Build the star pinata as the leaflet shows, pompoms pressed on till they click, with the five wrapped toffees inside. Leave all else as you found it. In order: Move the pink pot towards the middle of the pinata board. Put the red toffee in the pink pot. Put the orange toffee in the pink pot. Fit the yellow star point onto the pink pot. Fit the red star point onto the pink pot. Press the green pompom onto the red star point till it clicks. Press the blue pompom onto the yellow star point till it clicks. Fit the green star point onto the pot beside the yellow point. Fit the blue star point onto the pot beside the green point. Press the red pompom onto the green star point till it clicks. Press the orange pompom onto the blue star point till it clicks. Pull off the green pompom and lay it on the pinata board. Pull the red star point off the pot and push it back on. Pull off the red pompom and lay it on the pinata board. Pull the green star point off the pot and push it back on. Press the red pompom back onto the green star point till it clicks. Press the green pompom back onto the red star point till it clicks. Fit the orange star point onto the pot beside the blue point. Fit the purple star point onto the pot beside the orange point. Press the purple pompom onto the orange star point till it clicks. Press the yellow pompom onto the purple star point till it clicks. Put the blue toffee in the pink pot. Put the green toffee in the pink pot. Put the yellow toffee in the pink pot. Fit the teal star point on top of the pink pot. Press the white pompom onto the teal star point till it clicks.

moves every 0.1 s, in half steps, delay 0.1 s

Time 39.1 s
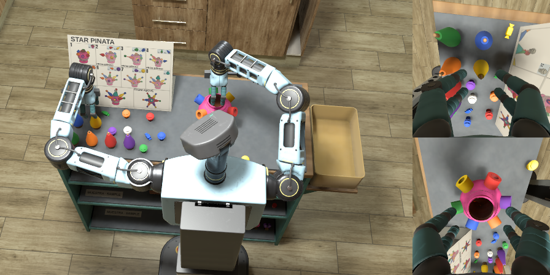C558 R527873527500600500502500400083t518450631i519550631m481549631r481451631e585814477 L404894520500600500498500600048t519532631i519468631m481468631r481532631e397850444

R501500497
R501500497
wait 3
R503508497 L503508497
R504518499 L505524496
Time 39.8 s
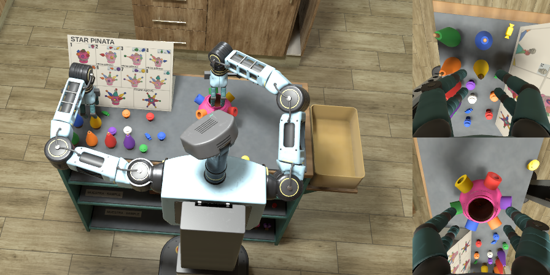C558 R527874527500600500502500400083t518450631i519550631m481549631r481451631e585814477 L404894520500600500498500600048t519532631i519468631m481468631r481532631e397850444

R504534499 L506548498502498499500
R504544499 L506568498
R502546499 L504580499
R502540499503500501500 L503578497500500500500
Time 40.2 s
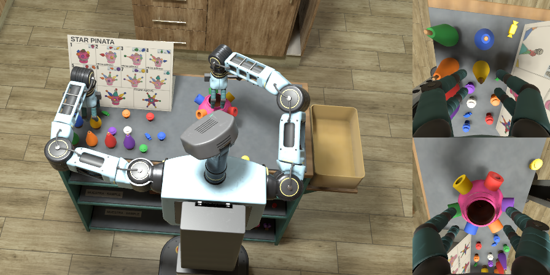C558 R527878527500600499502499400083t518450631i519550631m481549631r481451631e585816478 L405901520500600500497500600048t519532631i519468631m481468631r481532631e396851443

R501530497 L501568497
R503520497 L501554497
R503510497 L501538497
L503524497
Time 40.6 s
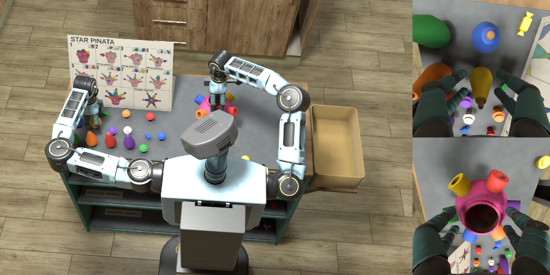C558 R527884527500600500502500400083t518450631i519550631m481549631r481451631e586817479 L405913520500600500497500600048t519532631i519468631m481468631r481532631e396853443

hold
L503504497
L501500497
hold
